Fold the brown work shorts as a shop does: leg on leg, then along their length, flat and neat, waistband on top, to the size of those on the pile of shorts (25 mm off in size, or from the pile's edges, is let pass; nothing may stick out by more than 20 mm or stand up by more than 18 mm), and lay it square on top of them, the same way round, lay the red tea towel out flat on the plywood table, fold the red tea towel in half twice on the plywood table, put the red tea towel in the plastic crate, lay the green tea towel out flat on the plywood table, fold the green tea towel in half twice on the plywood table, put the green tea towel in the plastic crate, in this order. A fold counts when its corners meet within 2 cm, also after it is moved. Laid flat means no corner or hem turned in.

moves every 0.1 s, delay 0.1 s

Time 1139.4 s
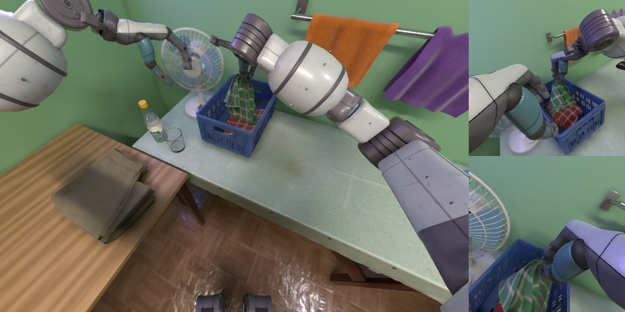C554 R512585409490595529539477589000t522544653i531564655m506564654e601580315 L456567379540592496436525427060t521482653i529402655m506402655e352564279 E500554

R501478501503498501500 L497493499500499499500
R501478499503497501500 L497493498500499498500
R500479496502496501500e507491500 L497493498
R500479493502496501500e508491500 L496493499501499499500
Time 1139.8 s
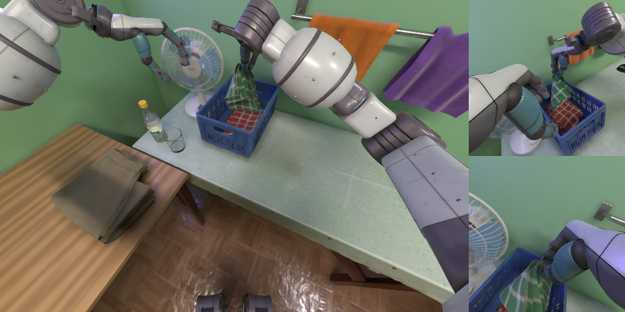C554 R512576410487594532537474589000t521544653i531564655m506564654e602577316 L455564379541591497437526427060t521482653i529402655m506402655e351564278 E500554

R500478491502496501500e508492500 L497492499501499499500
R499480489502496502500e507495499 L497493499501500498500
R499480489502497502500 L498493499501500498500
R499483488501497501500 L498494500
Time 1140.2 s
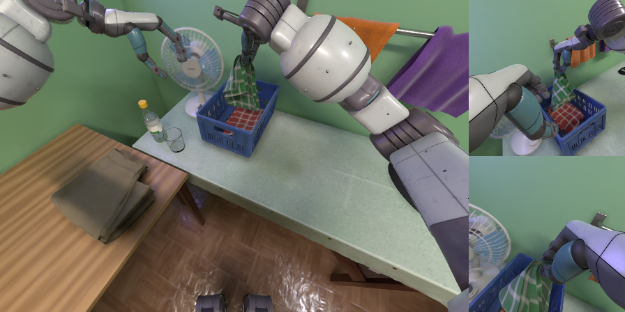C554 R512568406484593534532472591000t521544653i531564655m506564654e605574315 L453561378543590498438528427060t521482653i529402655m506402655e350563276 E500554

R499487490501498501500 L499496500
R499490493501498501500 L499496500500500499500
R500496496
hold
